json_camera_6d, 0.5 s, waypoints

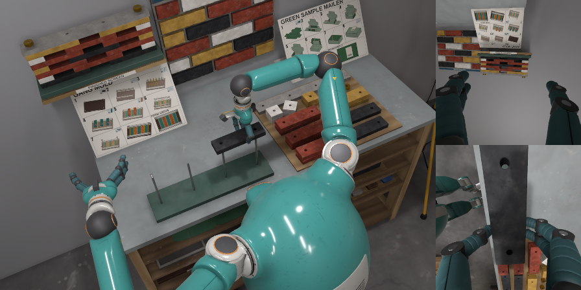R 96 -40 1592, 9 64 76, -39 -68 62, 49, tips 0 -33 145, 12 33 146, -12 33 146. L -338 69 1254, -25 -53 81, -96 28 -11, 126, tips 0 75 145, 12 -74 147, -12 -74 147. Base. Camera 1421, -10 -65 -76
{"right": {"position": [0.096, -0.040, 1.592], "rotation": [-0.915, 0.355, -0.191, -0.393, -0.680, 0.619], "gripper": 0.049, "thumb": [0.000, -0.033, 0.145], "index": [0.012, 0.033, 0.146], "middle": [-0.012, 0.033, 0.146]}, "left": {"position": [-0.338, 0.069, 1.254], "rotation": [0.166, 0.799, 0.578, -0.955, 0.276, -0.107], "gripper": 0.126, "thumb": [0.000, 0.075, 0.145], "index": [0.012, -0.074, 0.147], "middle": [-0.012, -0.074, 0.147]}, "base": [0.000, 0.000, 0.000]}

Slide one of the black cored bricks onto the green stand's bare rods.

{"right": {"position": [0.109, 0.043, 1.691], "rotation": [-0.915, 0.354, -0.193, -0.393, -0.679, 0.620], "gripper": 0.035, "thumb": [0.000, 0.001, 0.131], "index": [0.012, 0.004, 0.138], "middle": [-0.012, 0.004, 0.138]}, "left": {"position": [-0.338, 0.069, 1.254], "rotation": [0.166, 0.799, 0.578, -0.955, 0.276, -0.108], "gripper": 0.126, "thumb": [0.000, 0.075, 0.145], "index": [0.012, -0.074, 0.147], "middle": [-0.012, -0.074, 0.147]}, "base": [0.000, 0.000, 0.000]}
